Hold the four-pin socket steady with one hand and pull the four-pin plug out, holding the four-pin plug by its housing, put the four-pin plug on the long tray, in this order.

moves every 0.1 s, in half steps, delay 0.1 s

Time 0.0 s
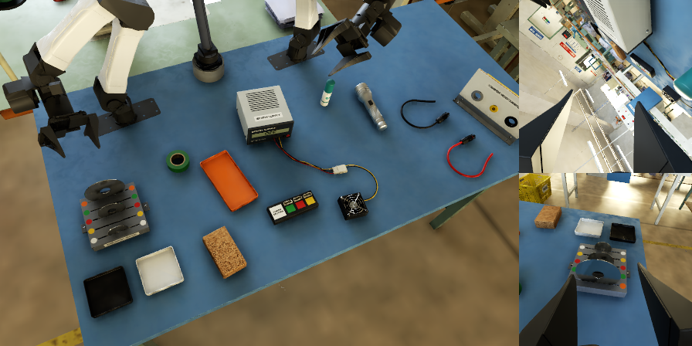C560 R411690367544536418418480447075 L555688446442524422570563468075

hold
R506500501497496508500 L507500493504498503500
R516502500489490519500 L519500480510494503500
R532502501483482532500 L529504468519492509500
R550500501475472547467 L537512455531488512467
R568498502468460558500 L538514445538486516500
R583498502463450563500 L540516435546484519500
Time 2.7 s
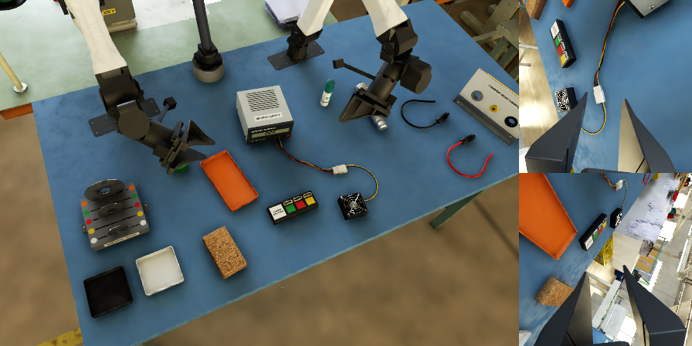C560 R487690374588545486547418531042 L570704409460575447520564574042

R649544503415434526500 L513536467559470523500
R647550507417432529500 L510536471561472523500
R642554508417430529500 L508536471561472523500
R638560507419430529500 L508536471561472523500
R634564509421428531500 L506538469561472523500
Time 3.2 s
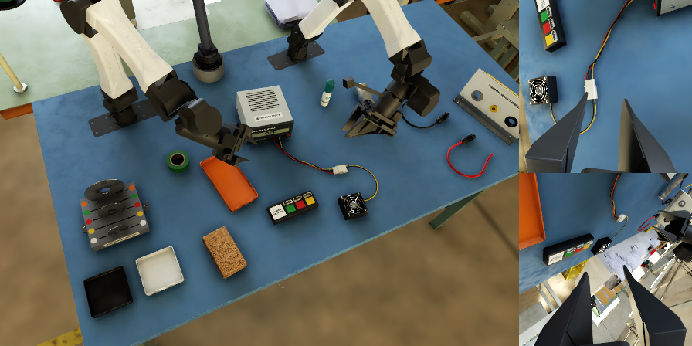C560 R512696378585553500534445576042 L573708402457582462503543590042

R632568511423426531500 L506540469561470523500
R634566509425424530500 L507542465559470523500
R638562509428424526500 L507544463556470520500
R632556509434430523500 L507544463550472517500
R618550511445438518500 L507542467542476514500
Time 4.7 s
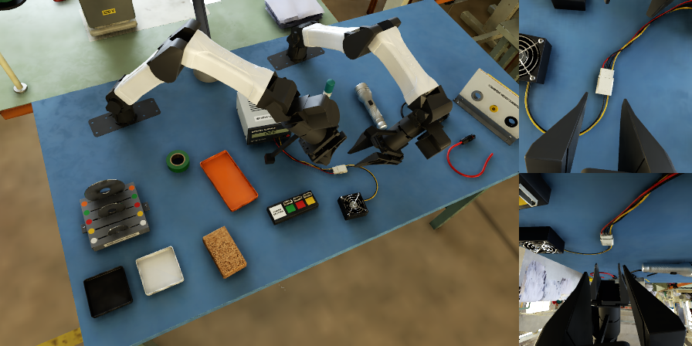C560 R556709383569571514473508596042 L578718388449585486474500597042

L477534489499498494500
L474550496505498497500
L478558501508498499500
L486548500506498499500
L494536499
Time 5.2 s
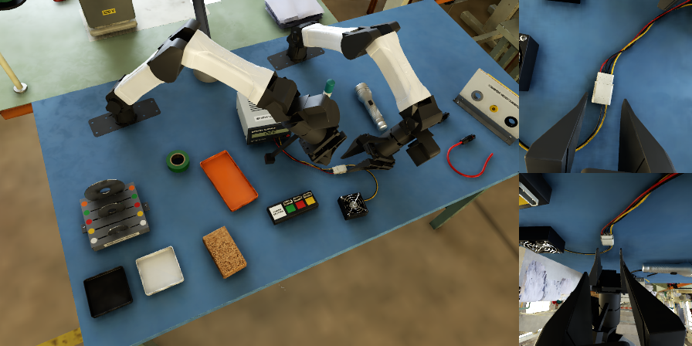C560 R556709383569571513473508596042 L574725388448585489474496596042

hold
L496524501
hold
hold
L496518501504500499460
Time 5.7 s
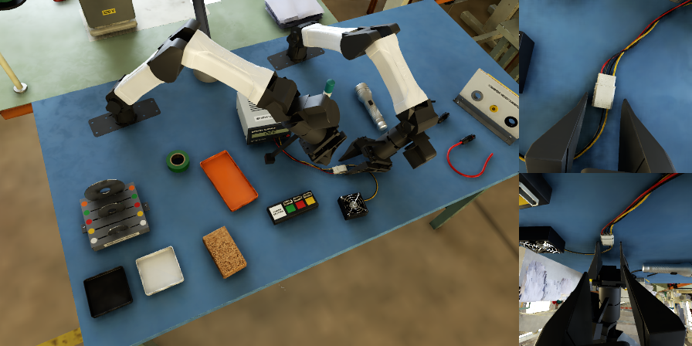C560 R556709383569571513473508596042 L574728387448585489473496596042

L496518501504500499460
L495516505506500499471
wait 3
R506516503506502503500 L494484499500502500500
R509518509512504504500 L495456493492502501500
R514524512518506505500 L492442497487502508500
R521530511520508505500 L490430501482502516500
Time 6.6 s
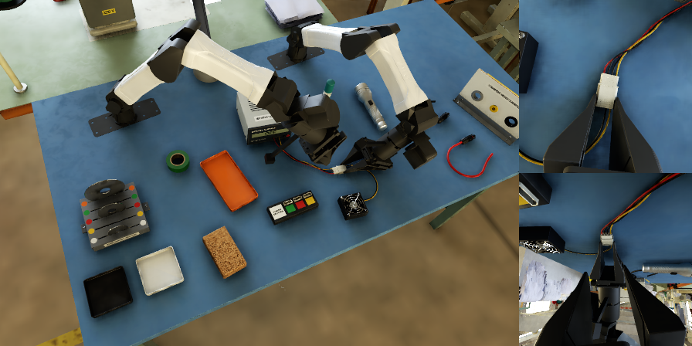C560 R556709383569571513473508596042 L574728387449585487472498596023

R523534505522508505500 L488418502477502519500
R522538499520508505500 L486412502473502518500
R516536498517508506500 L490420501474502514500
R512532500 L494436497476500511500
L499454494479500507500
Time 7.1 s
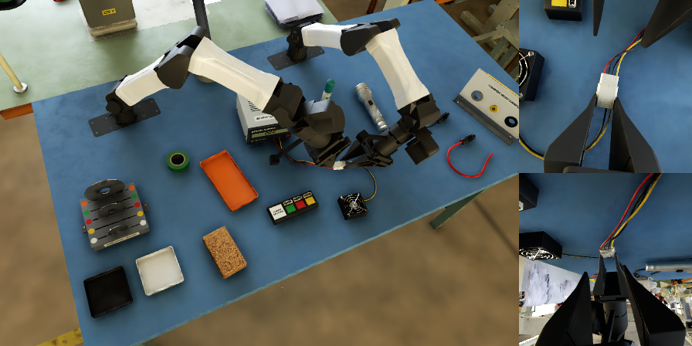C560 R560712383569570515477501597042 L573721387444581482473503596023

R504518501 L499466494
R502514500508502503500
hold
hold
R511530506506500499500
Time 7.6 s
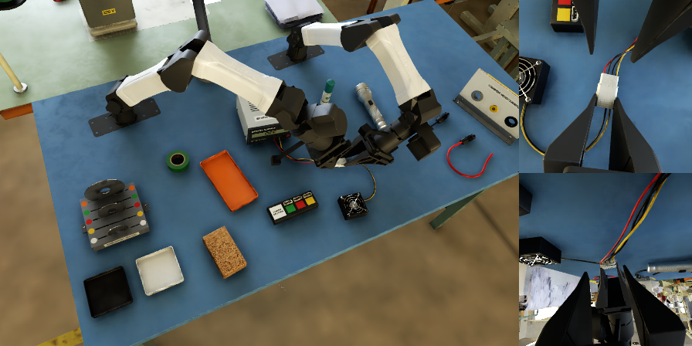C560 R561713383569571516479499598042 L572718387442578478473507596023

R521544511505500495500
R527556512503502494500
R531568512501504496500
R523572511
R518568513
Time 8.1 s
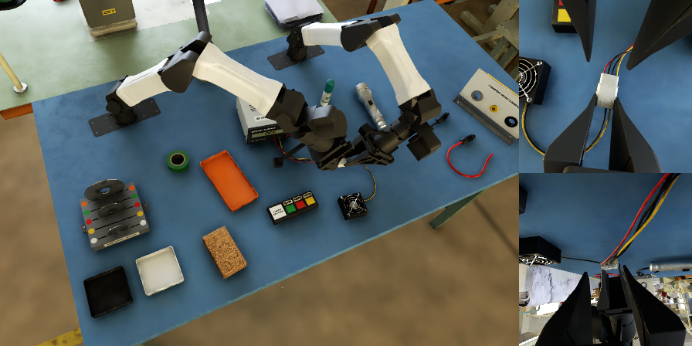C560 R563715384571568516479499598042 L572718386442578478473507596023

R512556512
hold
hold
hold
R503522505
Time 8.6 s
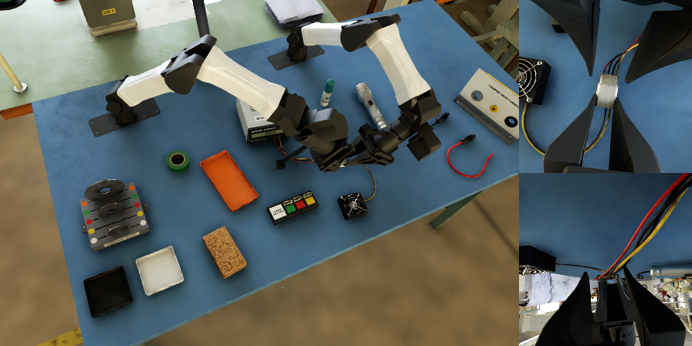C560 R565718385572567516479500598042 L572718386442578478473507596023

R503514505
R503512507503502507500
R503512507503502507460
R503512507503502507460
R501514506501502506469
R501516504
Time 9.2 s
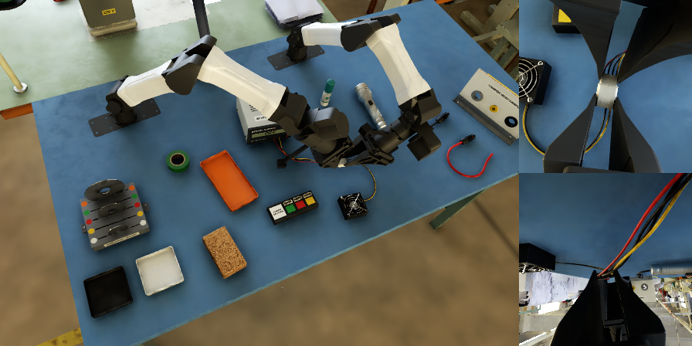C560 R566718385572568516479499598020 L573718386442578478473508596023

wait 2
R463528489505498521500 L532500503497496490500
R427538475507492535500 L561520509501492480500
R398546467511488548500 L585532512502490472500
R379556467514492557500 L605540515503488464500
R372566466506522555500 L611542516503488462500
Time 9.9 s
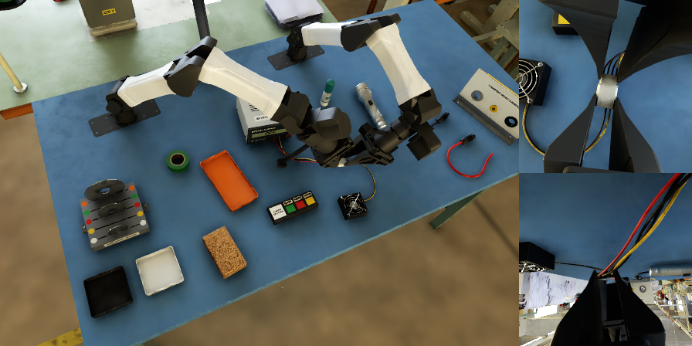C560 R565717384569570517477499597020 L573718386441578477473508596023

R368576465497554552500 L613544516504488460500
R370580465493566550500
R372576466493562550500
R378566465504528555500 L605538513
R386558466516490557500 L604536509501486466500
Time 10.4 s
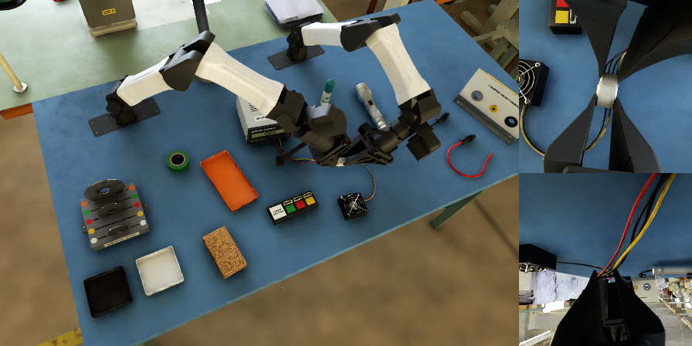C560 R564718384572569510485501599020 L573719387442579479474507596023

R388552466520476557500 L602536508
R390554466 L602536508501486466500
R401556472508510544500 L594534507501488468500
R408560477497544534500 L583530510500490472500
R410562479492558531500 L581530511
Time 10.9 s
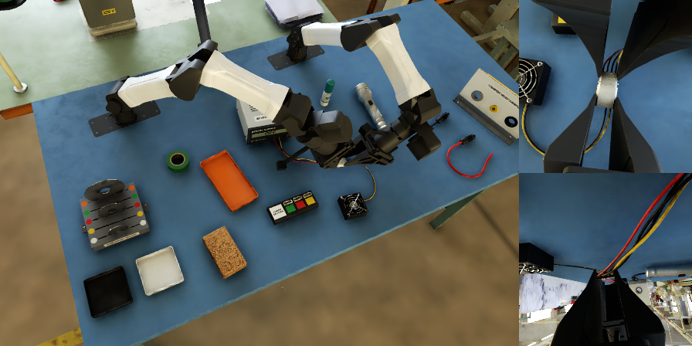C560 R564718383568571519475497597020 L573719387442579478473507596023

R412558479493556533500 L577526511502492474500
R422546479501522536500 L570522508501492478500
R432536478511482538500 L564518505499490480500
R434532479515466538500 L562516503
R436534479515468536500 L564518503499490480500
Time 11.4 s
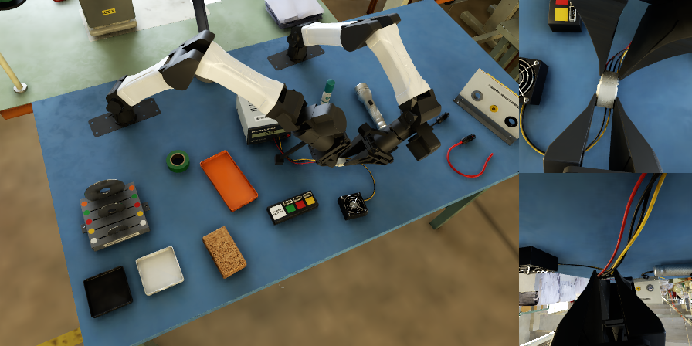C560 R564718384571570511485500599020 L573719387442579479474507596023

R438540483508500527500 L560518502499492480500
R437542489499536520500 L552516505501494482500
R439544491495552520500
hold
R443534486499532524500 L548512503
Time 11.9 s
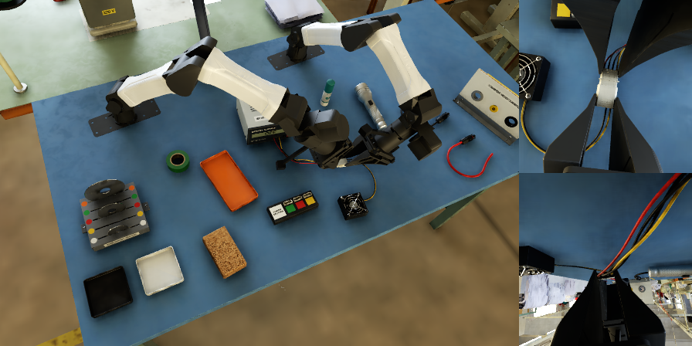C560 R564719384571569515481499598020 L574719387444580479473507596023

R458526484505506521500 L540508500498494488500
R481502489505492511500 L523502497497498492500
R491494491
hold
hold
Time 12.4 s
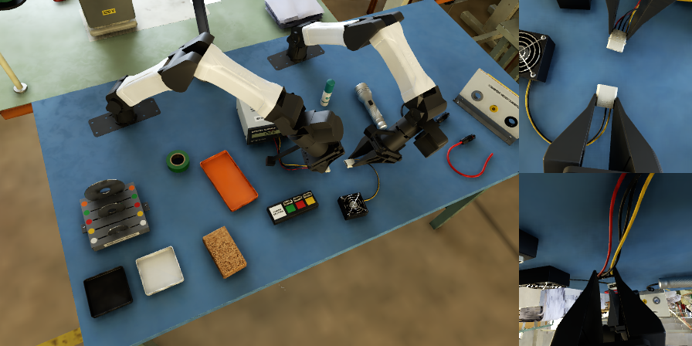C560 R558721382565575509488498599020 L579721388448582477471508595023

hold
R481522505508514517500 L496508499507500497500
R472510500507536525500 L486518500516498498500
R465468491507558525500 L478526501521500497500
R456424482505574523500 L470532498525500497500
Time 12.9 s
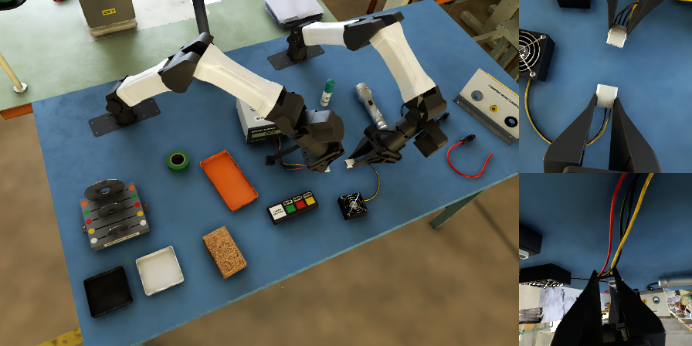C560 R557720382563577509490496599020 L579721388448582478471507595023

R432418484503586525500 L469540494525502497500
R404422491502590527500 L473548492523502497500
R376422495501594524500 L483550490517502496500
R355424496497596520500 L495548491511500495500
R341440496494598515500 L496546499508500497500
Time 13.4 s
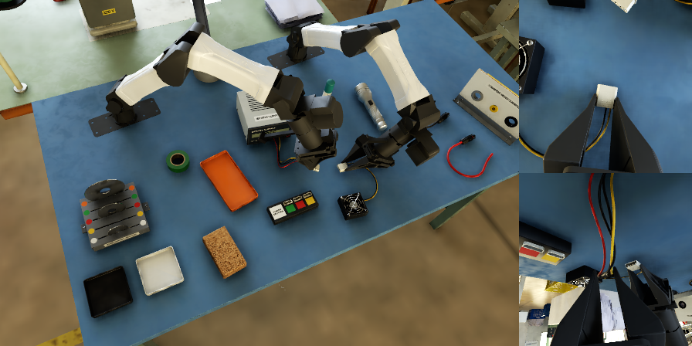C560 R547712380552584487530496595020 L574725386449585486472499596023

R339458493491598509500 L495544507510500499500
R337476495485598506500 L495540509
R335488499482598501500 L492538511510500501519
R338498499477600495500 L492536513510500501500
R344506500471598488500
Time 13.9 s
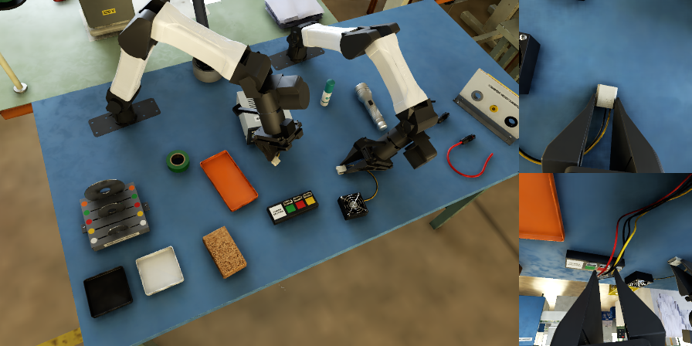C560 R520707380533587463570504571020 L574728386449585487472498596036

R352520501466594485500
R364534505464588483500
R386542508466574485500
R410546509467562487500
R437548505473546492500
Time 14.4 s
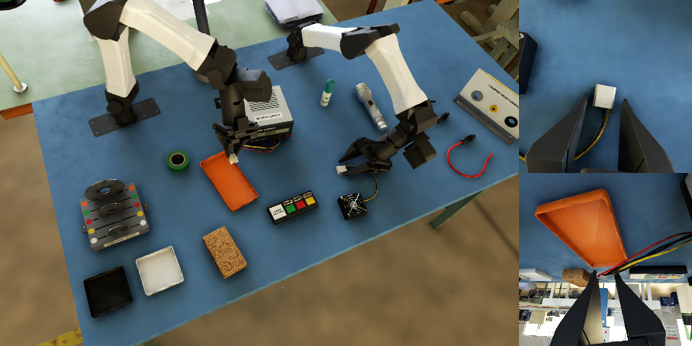C560 R495714384513581442593510535020 L574728387449585487472498596042

R457548502478534499500
R472536496
R479524493
hold
hold
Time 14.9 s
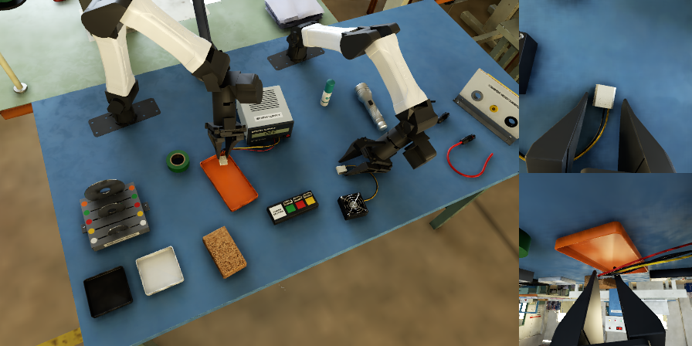C560 R490720385506575435598509519020 L574728387449585487472498596042

R482514495495504509500
R482514495 L495524507
R485518492497502510500 L495494507506500499500
R488524486499500508500 L495458507504502499500
R486534486499500508500 L502434514501502496500
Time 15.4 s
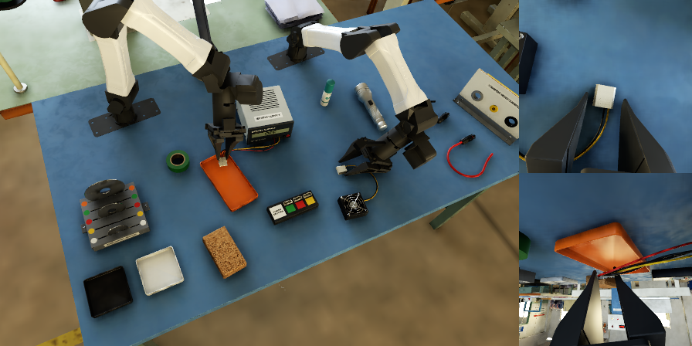C560 R490720384505575434598509517020 L574728387449585488472497596042

R484544488499500510500 L509412520499504496500
R481550489500502512500 L525396524493504493500
R481552493500504512500 L537388527
R483544494 L539406536493502493500
R483534494 L538434546499500496500
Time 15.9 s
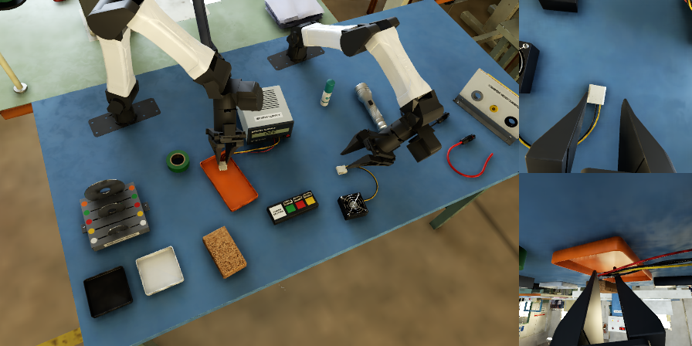C560 R490725384503575434598510517020 L575719389449585488473497596042

R482526495499504508500 L526462544
L515480536504500499500
hold
R482516495
R482514495499504506516
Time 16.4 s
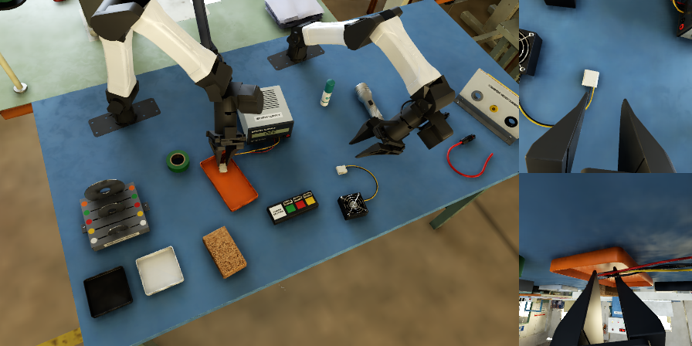C560 R490727383503575434598511517020 L579714394448585488472497596042

R482514495
hold
hold
R486512500
R486488500
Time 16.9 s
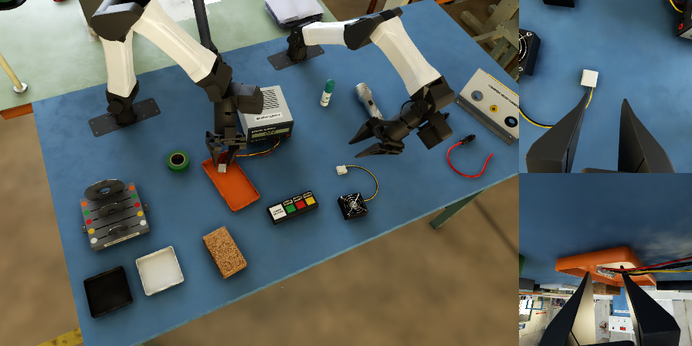C560 R489727383502575433598511516036 L579714394448585488472496596042

R486460502501504504500
R480434509
R477406517501504506500
R490370525500504498500
R504348531497502492500
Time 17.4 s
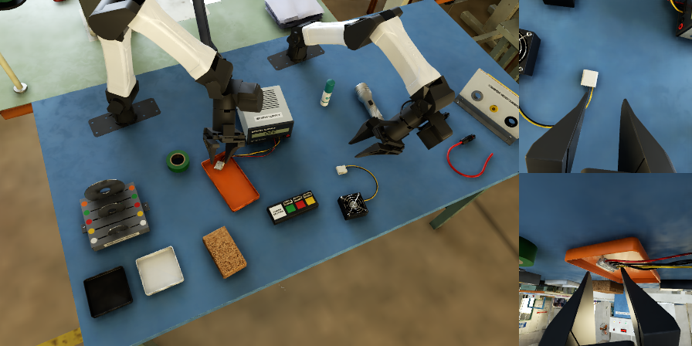C560 R487722384499575434598514515036 L579714394448585488472496596042

R511356538496500487500
R509378538495500489500
R500414528497500493500
hold
hold
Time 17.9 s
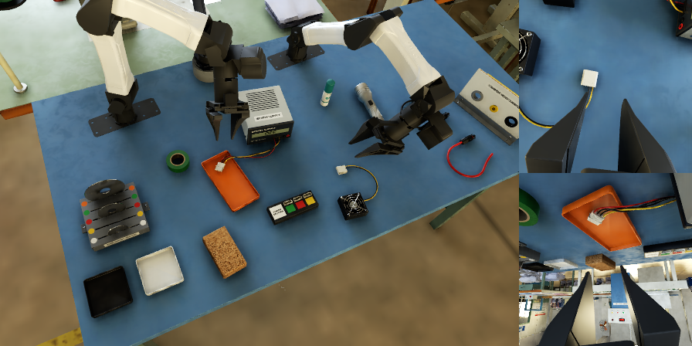C560 R491702390506575434598507517036 L579714394448585488472496596042

hold
hold
hold
hold
R504478499
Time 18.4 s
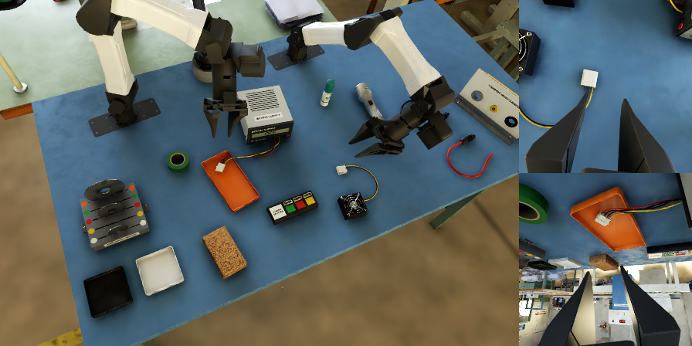C560 R489702390504575434598510517036 L579714394448585488472496596042

hold
hold
hold
hold
hold
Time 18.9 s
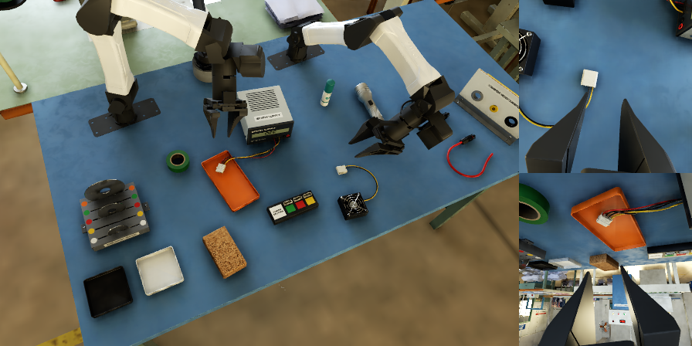C560 R489702390503575434598510517036 L579714394448585488472496596042

hold
hold
hold
hold
hold
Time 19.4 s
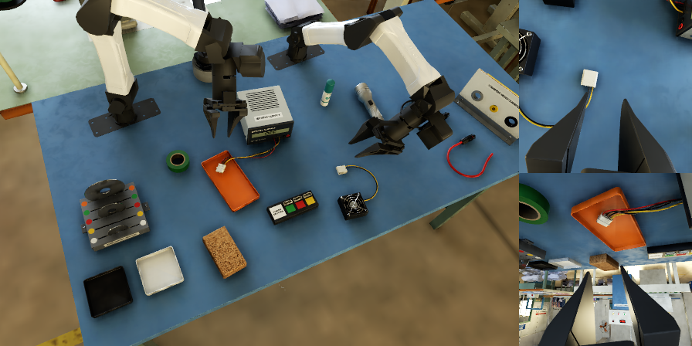C560 R489702390503575434598510517036 L579714394448585488472496596042

done
